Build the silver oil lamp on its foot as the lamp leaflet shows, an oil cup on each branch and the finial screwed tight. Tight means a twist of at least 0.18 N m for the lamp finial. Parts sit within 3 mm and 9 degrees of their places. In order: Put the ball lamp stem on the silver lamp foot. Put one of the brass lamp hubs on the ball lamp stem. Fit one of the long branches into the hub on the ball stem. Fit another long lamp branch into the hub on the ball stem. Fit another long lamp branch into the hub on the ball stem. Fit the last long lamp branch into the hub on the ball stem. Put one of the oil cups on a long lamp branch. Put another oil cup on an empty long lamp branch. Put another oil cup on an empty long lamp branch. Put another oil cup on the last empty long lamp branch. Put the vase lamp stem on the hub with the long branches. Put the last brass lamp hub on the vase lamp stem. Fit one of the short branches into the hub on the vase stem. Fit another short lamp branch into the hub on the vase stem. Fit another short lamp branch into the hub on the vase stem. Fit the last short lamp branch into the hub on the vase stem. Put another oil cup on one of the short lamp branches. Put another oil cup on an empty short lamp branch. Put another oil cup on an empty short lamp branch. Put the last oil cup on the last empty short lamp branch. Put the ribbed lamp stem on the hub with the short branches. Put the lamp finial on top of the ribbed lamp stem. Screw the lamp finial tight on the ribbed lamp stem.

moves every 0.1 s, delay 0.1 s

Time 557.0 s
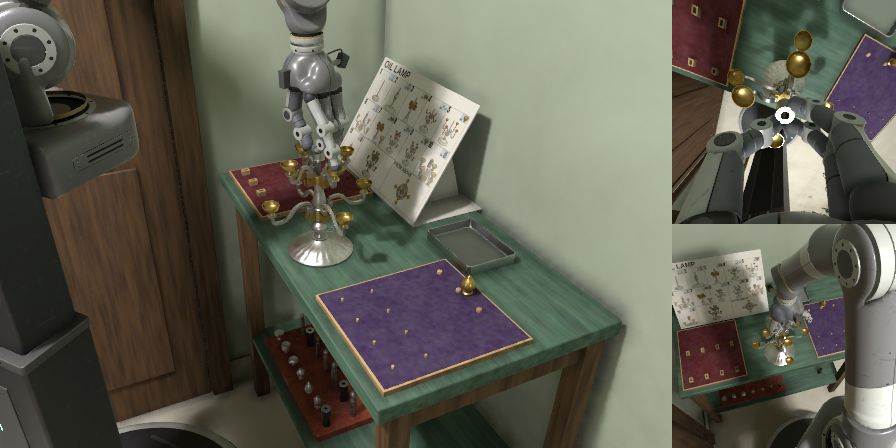C531 R489614520502600499570498429004t500486675i530513677m500513677r470595676e435468487

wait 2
R500501500
hold
R500501499
R499501499
hold
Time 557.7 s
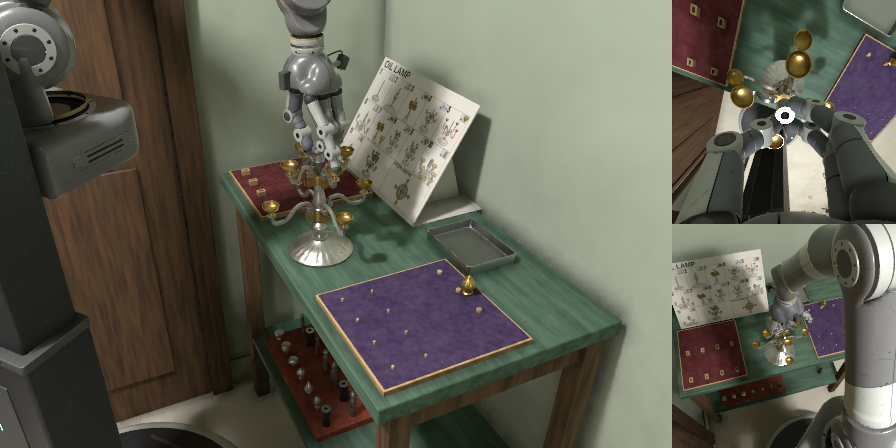C531 R489615519502600499570498429004t500486675i530513677m500513677r470595676e435468487

R500500500
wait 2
R500500500
hold
R499501500
hold
R500501499
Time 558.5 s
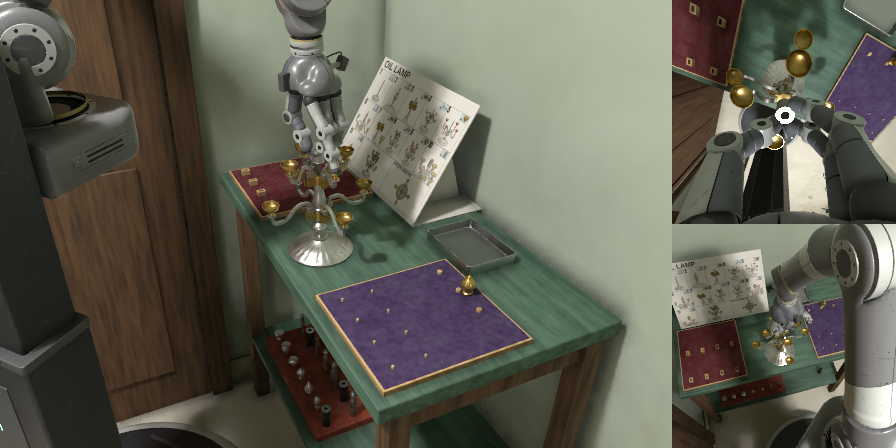C531 R489615519502600499570498429004t500486675i530513677m500513677r470595676e436468488

R501501500
hold
R500501500
hold
R499501500
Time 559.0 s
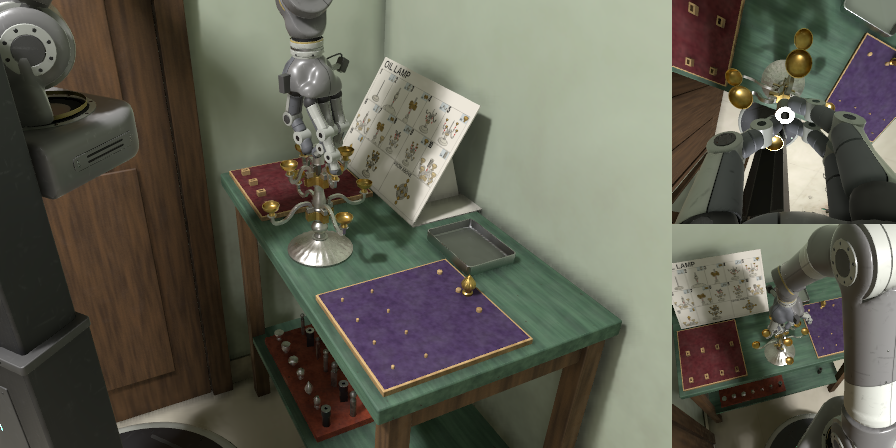C531 R489616519502600499570498429004t500486675i530513677m500513677r470595676e436469488

R499501500
R499501500
R500501500
R500501500
R500501500
